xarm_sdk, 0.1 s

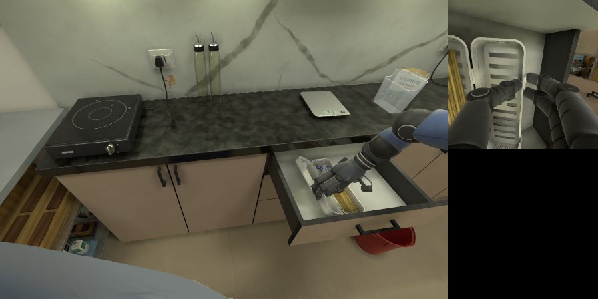R 661 -36 717, -33 35 -88, -60 64 48, 2, tips 0 -13 177, 15 13 178, -15 10 178. Base. Camera 124 40 1364, 58 39 -71, 55 -83 -1
arm.set_servo_cartesian([661.3, -36.4, 716.8, 151.1, -0.3, -137.0])
arm.set_gripper_position(12)
arm.move_thumb(0.0, -13.3, 176.8)
arm.move_index(15.2, 13.1, 178.1)
arm.move_middle(-15.2, 9.5, 177.7)
base.move(0.0, 0.0, 0.0)

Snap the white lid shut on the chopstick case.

arm.set_servo_cartesian([668.4, -43.4, 729.5, 141.9, -0.3, -136.9])
arm.set_gripper_position(0)
arm.move_thumb(0.0, -9.8, 175.5)
arm.move_index(15.2, 9.8, 177.0)
arm.move_middle(-15.2, 7.8, 177.4)
base.move(0.0, 0.1, 0.0)
